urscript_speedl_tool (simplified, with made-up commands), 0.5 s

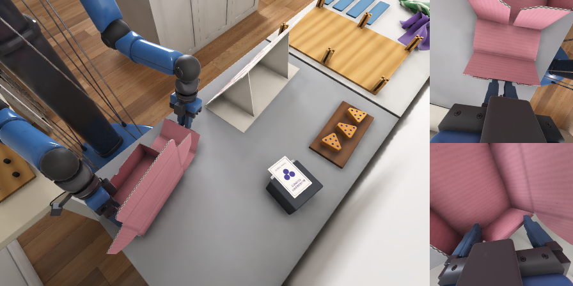R -278 686 126, 36 87 -35, 63 -50 -59, 94. L -109 696 438, -14 96 -24, -87 0 49, 16. Base. Camera 748, 0 89 46, 100 0 0

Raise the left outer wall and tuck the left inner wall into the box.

right: speedl(in_tool([-0.003, 0.000, 0.000, 0.00, 0.00, 0.00]), a=5)
right: rq_move(1)
left: speedl(in_tool([0.035, 0.001, 0.001, 0.00, 0.04, 0.00]), a=5)
left: rq_move(212)
set_base([0.000, 0.000, 0.002])
